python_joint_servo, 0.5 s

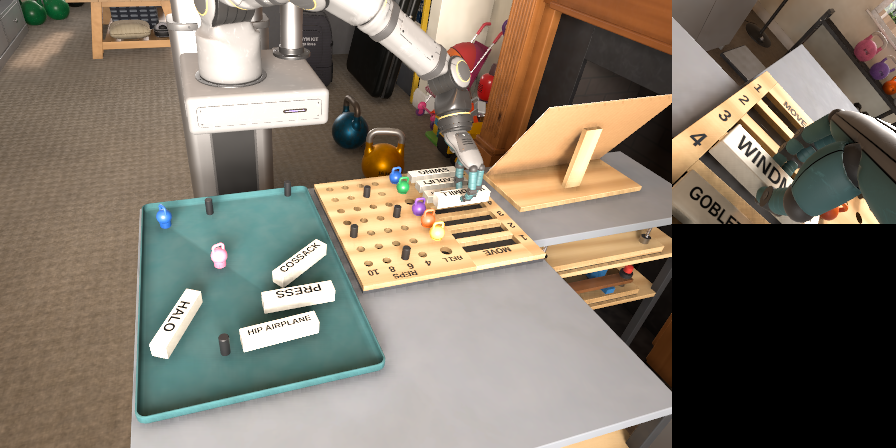R joints -21 69 50 87 75 -62 -65, 421 389 55, 1 1 -100, 100 0 1, 19, tips 13 23 104, 17 55 105, 4 56 105. Torso joints 515. Base. Camera 1096 -95 548, -76 26 -60, 29 96 5
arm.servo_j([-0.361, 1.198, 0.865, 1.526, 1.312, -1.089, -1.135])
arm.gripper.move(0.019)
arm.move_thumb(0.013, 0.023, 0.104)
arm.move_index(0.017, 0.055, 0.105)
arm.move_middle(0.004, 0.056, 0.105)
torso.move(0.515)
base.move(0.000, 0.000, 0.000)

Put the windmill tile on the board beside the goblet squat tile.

arm.servo_j([-0.384, 1.230, 0.844, 1.493, 1.302, -1.084, -1.155])
arm.gripper.move(0.005)
arm.move_thumb(0.015, 0.034, 0.101)
arm.move_index(0.017, 0.046, 0.102)
arm.move_middle(0.004, 0.053, 0.105)
